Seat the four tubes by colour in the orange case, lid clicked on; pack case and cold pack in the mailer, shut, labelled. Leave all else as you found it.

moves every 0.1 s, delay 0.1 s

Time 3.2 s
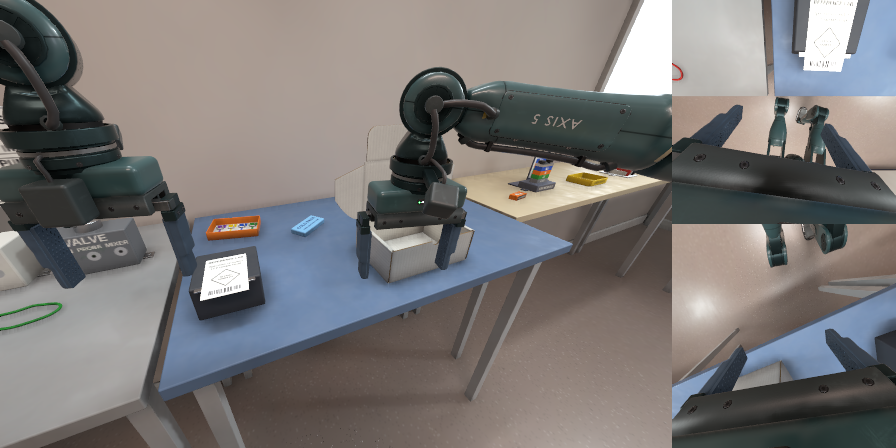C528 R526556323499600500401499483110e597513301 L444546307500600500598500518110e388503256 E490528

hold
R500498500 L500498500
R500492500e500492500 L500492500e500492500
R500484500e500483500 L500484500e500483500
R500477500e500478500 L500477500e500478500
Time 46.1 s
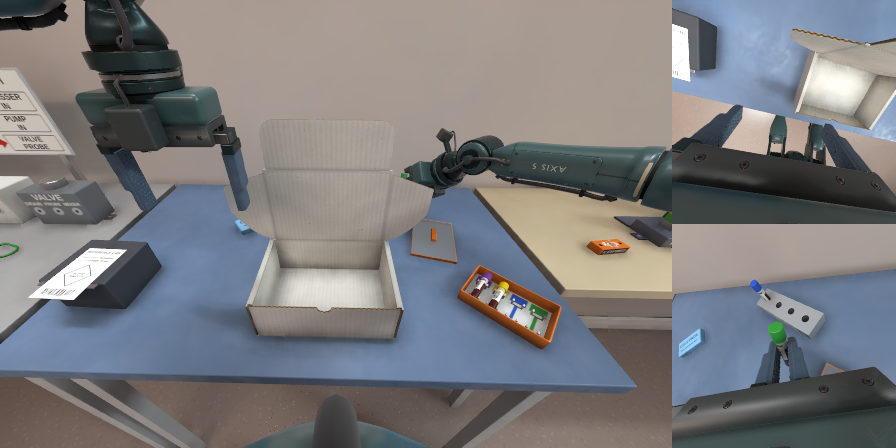C537 R546578389459570559591525534012e607527294 L458543316500600500600500501110e395499276 E500537

R533505444473517500500e520485474
R533505443474517500500e519488474
R533504443474518500500e518493475
R533503443473518500500e517497476
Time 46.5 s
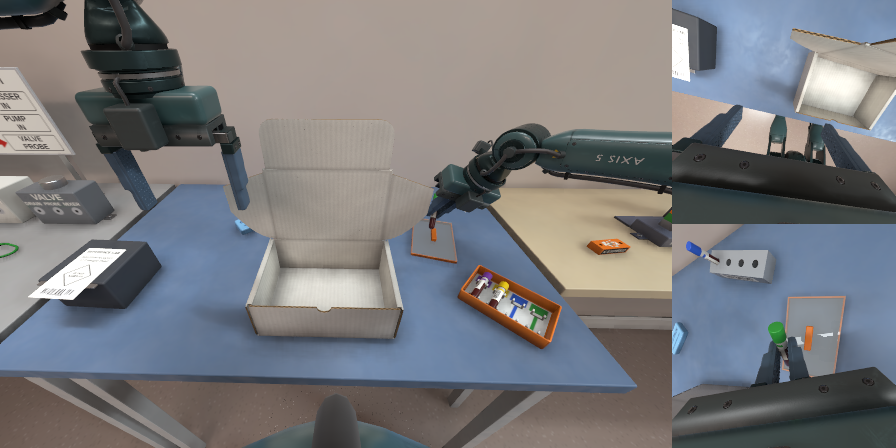C537 R560580365470588538595532499012e617520282 L458543317500600500600500501110e395499276 E500537

R532503443473517500500e516500476
R531503443473517501500e517508476
R532502442473517501500e518512474
R532501443474517500500e517513474
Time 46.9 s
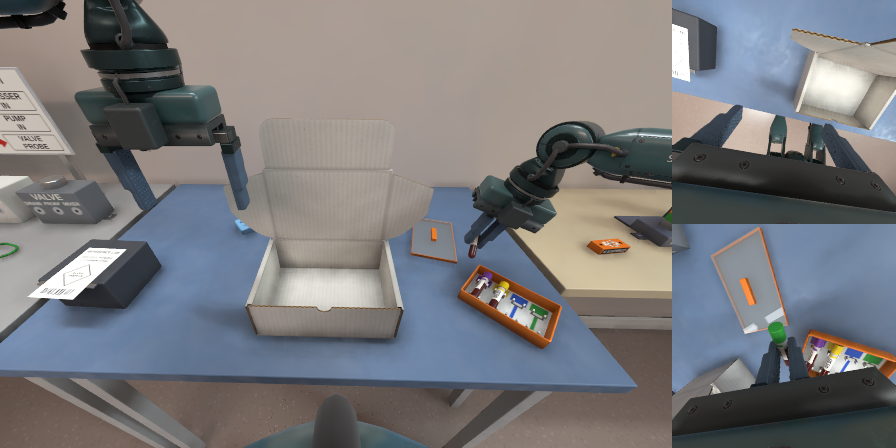C537 R573582341476596510589526464012e624521271 L458542317500600500600500501110e395499276 E500537

R530502444474517500500e516517474
R527507448476516500500e514520475
R524513456479513500500
R516516470485509500500
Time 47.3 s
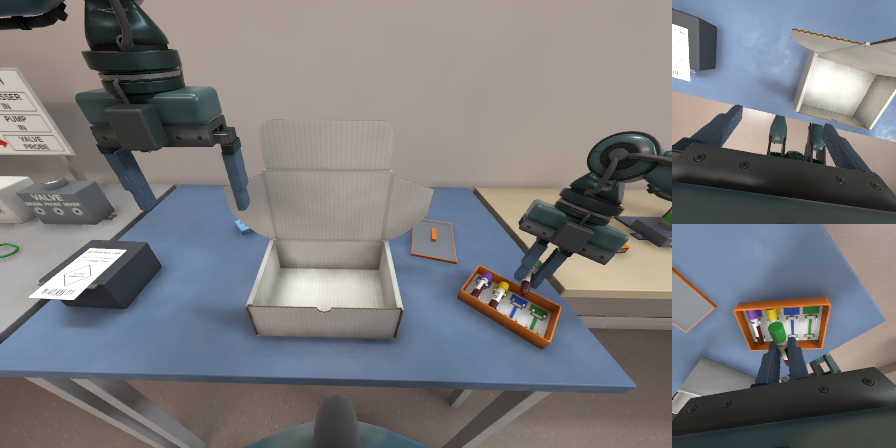C537 R585584318474595482577509436012e631528260 L458543316500600500600500501110e395499276 E500537

R508516485492504500500
R503510494
R501504499499500500500
hold
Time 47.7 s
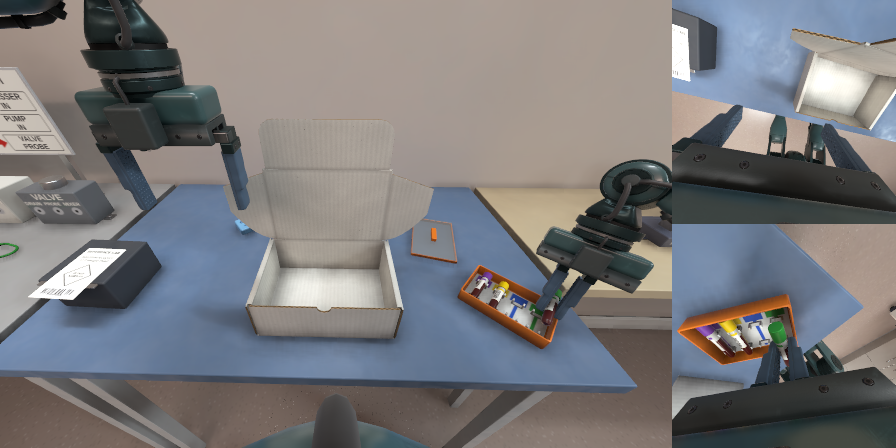C537 R590590310472591471571500430012e633532256 L458542316500600500600500501110e395499276 E500537

hold
hold
R500504502
R499509503
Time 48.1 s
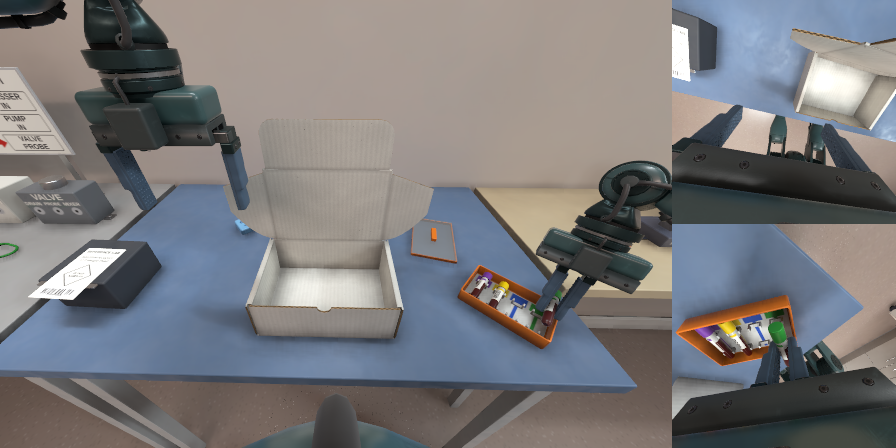C537 R590590310472591471571500429012e633532256 L458542317500600500600500501110e395499276 E500537

R499513503500501500500
R500515502e501507500
R500514501
R500511500500500500506
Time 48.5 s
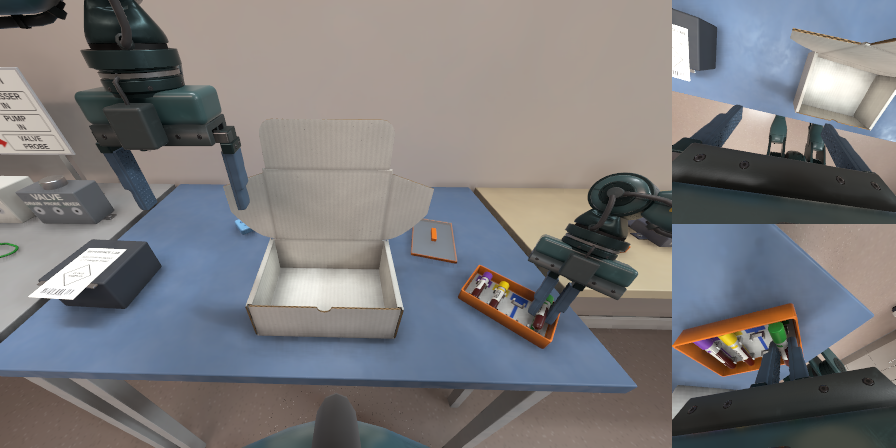C537 R590596311471591471570499429012e633534258 L458542317500600500600500501110e395499276 E500537

R500505500
hold
hold
hold
R500491500
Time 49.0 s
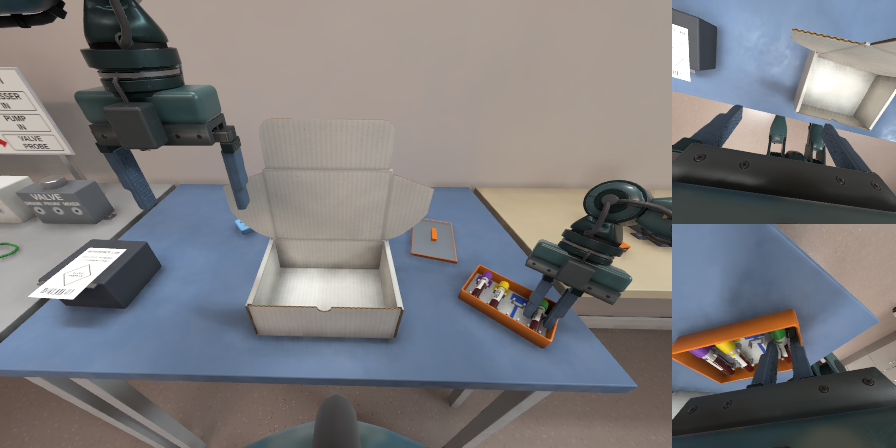C537 R590598311471591471570500429018e633534258 L458542317500600500600500501110e395499276 E500537

R499483502501500500500
R493478514507496501500
R486479527514491502500
R479484541520487502500
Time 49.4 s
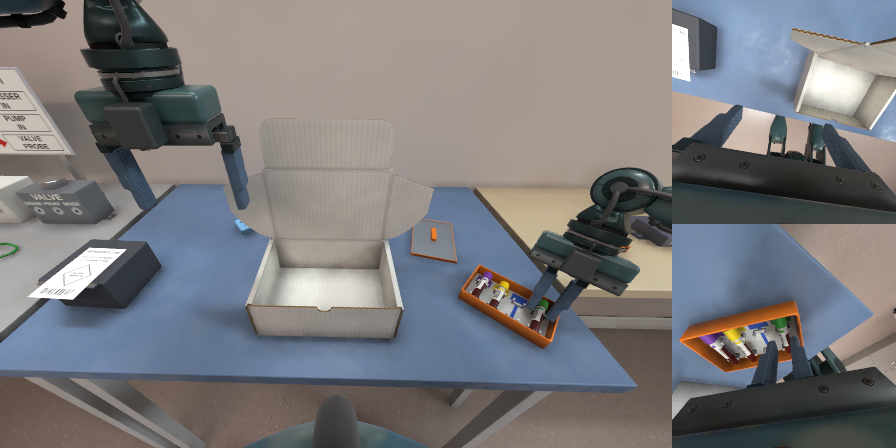C537 R589592313471592474572503430018e633533258 L458542317500600500600500501110e395499276 E500537

R475491550525484502503
R472494555527483503500
R471494557528482503500e489493522
R471495557528481502500e487494524
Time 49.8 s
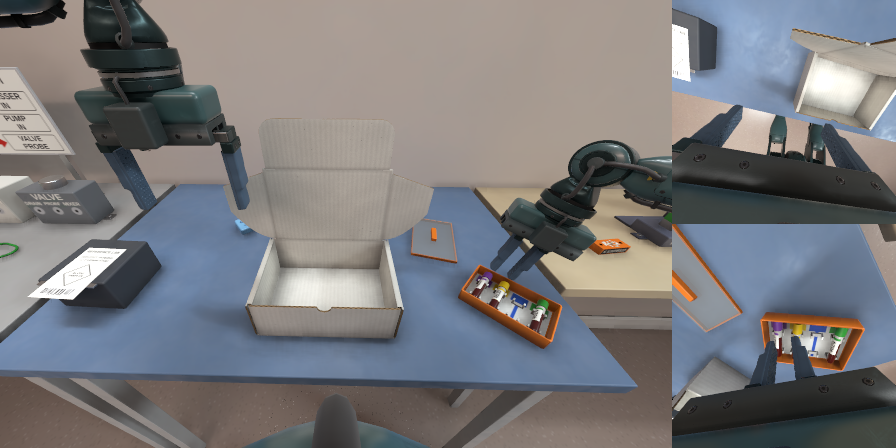C537 R579587332471596500584525452021e629530266 L458542316500600500600500501110e395499276 E500537

R470495557527481502500e486496524
R470496556526480502500
R469495556526480503500
R468496556526480503500
